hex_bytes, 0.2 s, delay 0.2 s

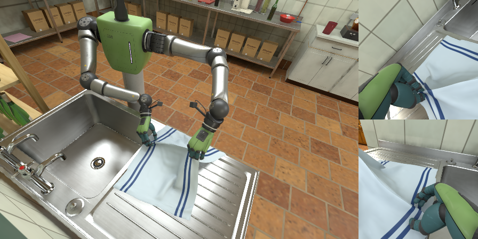R -69 744 523, 45 83 -33, -42 -13 -90, 34, tips 15 22 124, 24 71 125, 6 71 125, -10 40 66, -21 40 60. L 115 611 377, -1 100 -3, 60 3 80, 0, tips 14 -35 125, 19 -48 125, 4 -47 126, -13 -47 121, -28 -49 110. Camera 1041, 7 73 68, 100 -10 0

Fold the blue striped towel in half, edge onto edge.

8037EB7FF800800800CAF8018208008007D68008007D6800800800800800800800800800800800800800FFF800800800800800800800800800800800800800800800
